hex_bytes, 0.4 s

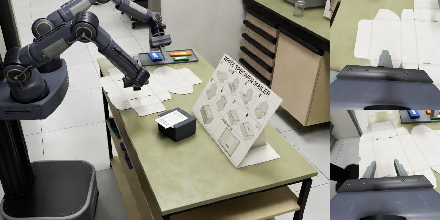R -157 841 1574, -22 56 80, 96 -2 27, 53. L -1 835 1847, 28 74 -61, -92 4 -38, 0. Base. Camera 1740, 0 53 85, 100 0 0

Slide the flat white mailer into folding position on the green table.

6258059227C59A686285A6AD77FA1E86E8406E6FF6800800800
